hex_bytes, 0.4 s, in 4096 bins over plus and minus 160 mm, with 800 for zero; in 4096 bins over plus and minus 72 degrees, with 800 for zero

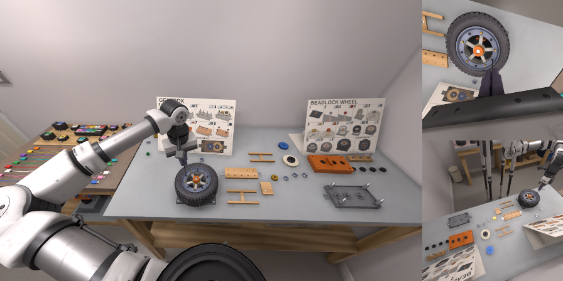R -108 455 380, 0 100 0, -91 0 -42, 2. Base. Head 0 42. Camera 627, 0 67 74, 100 0 0

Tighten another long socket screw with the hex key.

8017FC8047F880526EFFF800800800800800
